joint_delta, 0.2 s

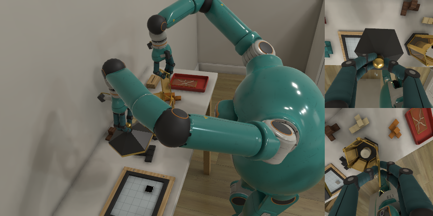R joints 126 66 -90 103 -59 94 10, 410 -171 269, -3 -5 -100, -63 -77 6, 0, tips 0 -8 145, 12 7 146, -12 7 146. L joints 124 53 -93 81 -61 91 -50, 501 131 262, 0 -1 -100, -19 -98 1, 14, tips 0 18 145, 12 -12 146, -12 -15 146. Torso joints 478. Base. Camera 191 852 984, 18 -74 -65, -98 -15 -10

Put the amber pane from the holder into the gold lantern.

R500501493505498491500500t500519490i500484492m500485492 L500500500500500501500486t500472486i500523488m500527486 B500500500
